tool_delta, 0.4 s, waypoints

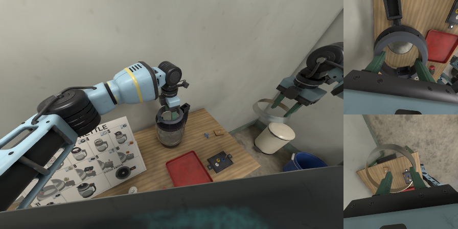R 450 338 353, 1 100 0, 35 0 -94, 46. L -7 414 405, 1 100 -1, 38 -1 -93, 75. Base. Camera 637, 0 72 70, 100 0 0

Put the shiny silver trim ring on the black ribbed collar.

R465504510 L500500499500500500535 B500500500
